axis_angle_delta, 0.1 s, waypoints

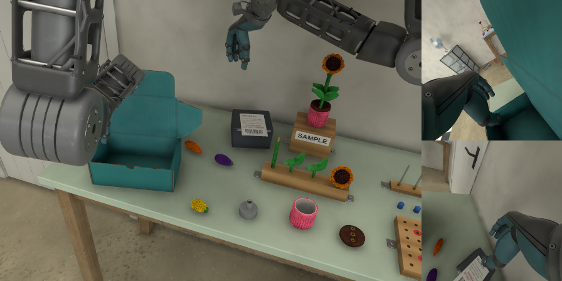R 339 -136 1048, -12 1 -99, 99 -1 -12, 52, tips 15 13 124, 21 80 125, 4 81 125, -12 81 122. L 324 278 897, 0 0 -100, -47 -88 0, 42, tips 15 -19 124, 21 -75 125, 4 -76 125, -12 -76 122. Base. Camera -440 314 1452, 71 -35 -61, -40 -91 5

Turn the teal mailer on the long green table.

right position: 0.0 0.0 0.0; rotation: -0.75 -0.66 0.09 0.3; gripper: 5.2; thumb: 0.0 0.0 -0.1; index: 0.0 0.0 0.0; middle: 0.0 0.0 0.0; ring: 0.0 0.0 0.0
left position: -0.1 0.0 -0.6; gripper: 4.0; thumb: 0.0 -0.2 0.0; index: 0.0 0.2 0.0; middle: 0.0 0.3 0.0; ring: 0.0 0.3 0.0
base: 0.0 0.0 0.0
